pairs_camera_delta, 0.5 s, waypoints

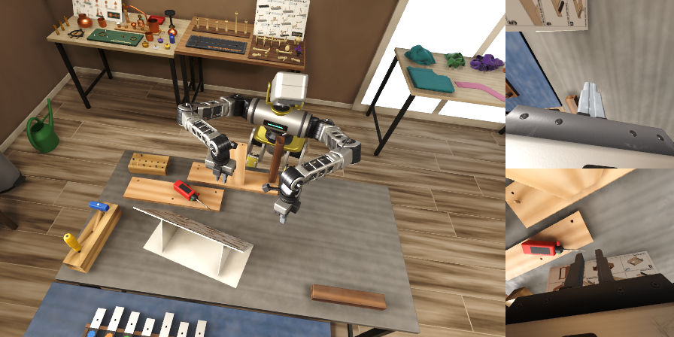R -130 43 1174, -7 62 78, 94 31 -15, 21. L 115 191 1063, -7 76 65, 57 -50 65, 0. Base. Camera 1921, 8 -62 -78

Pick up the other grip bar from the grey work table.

R: position x=+0 y=+0 z=+0 rotation rx=-0.5 ry=-0.4 rz=-0.3 | L: position x=+45 y=+85 z=-12 rotation rx=-13.1 ry=+13.0 rz=+10.5 | base forward=+0 left=+0 turn_left=+0.0
